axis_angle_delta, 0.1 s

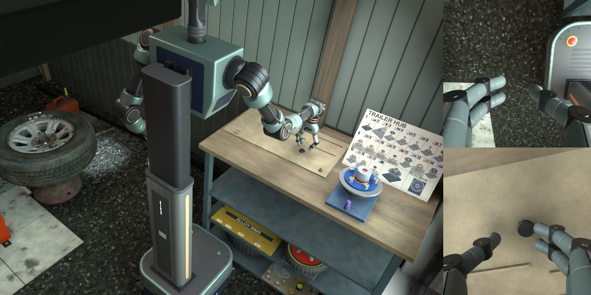R 557 -316 909, -1 1 -100, 11 99 0, 42, tips 0 -30 146, 12 29 147, -12 29 147. L 105 330 659, -2 12 -99, -8 -99 -12, 30, tips 0 24 145, 12 -23 147, -12 -23 147. Base. Camera -916 -825 2028, 64 45 -62, 61 -79 6

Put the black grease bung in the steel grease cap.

right position: 0.5 1.5 -0.8; rotation: 0.12 -0.36 0.93 0.7; gripper: 4.2; thumb: 0.0 0.0 0.0; index: 0.0 0.0 0.0; middle: 0.0 0.0 0.0
left position: 0.0 0.0 0.0; rotation: -0.04 -1.00 0.02 0.1; gripper: 3.0; thumb: 0.0 0.0 0.0; index: 0.0 0.0 0.0; middle: 0.0 0.0 0.0
